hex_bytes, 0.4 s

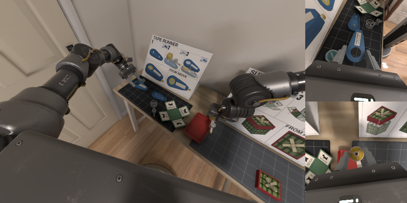R 331 504 290, 19 91 37, 90 0 -44, 44. L -109 525 564, 62 64 -45, -58 0 -81, 56. Camera 584, 0 80 60, 100 0 0

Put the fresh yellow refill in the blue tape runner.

86D54283297C8034DEA75800801800800800800934
